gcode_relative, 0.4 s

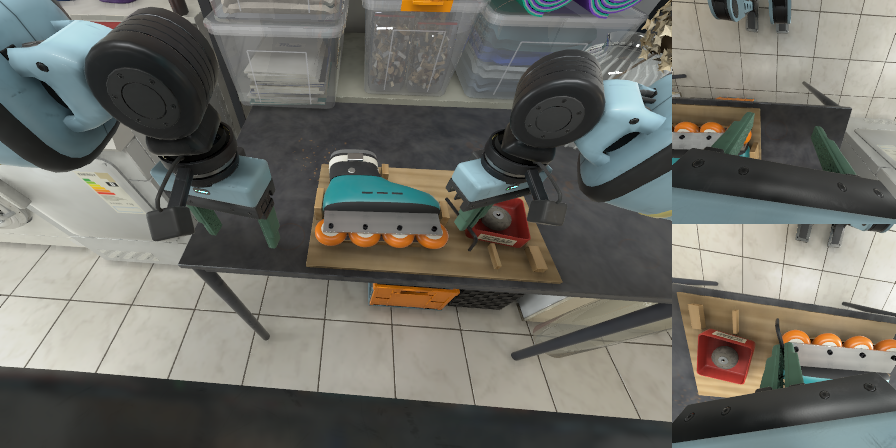R 485 -191 859, 2 1 -100, -36 93 1, 4. L 410 150 903, -1 -1 -100, 17 98 -1, 80. Base. Camera 215 5 1207, 58 4 -81, 7 -100 0

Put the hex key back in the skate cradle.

T1 G91 G1 X-6.1 Y-36.3 Z-4.1 A-2.8 B-2.2 C26.9 S0.0
